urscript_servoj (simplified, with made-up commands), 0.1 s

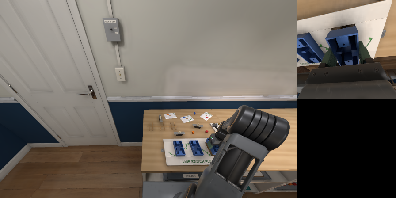R joints 42 32 110 0 37 -43, 382 -286 63, 0 0 -100, 2 -100 0, 57. Torso joints 488. Base. Camera 27 167 731, 80 0 -60, 1 -100 0
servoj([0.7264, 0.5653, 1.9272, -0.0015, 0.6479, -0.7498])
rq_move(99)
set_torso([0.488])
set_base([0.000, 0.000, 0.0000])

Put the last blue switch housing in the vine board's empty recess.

servoj([0.7312, 0.5789, 1.9242, 0.0094, 0.6434, -0.7546])
rq_move(127)
set_base([0.000, 0.000, -0.0003])
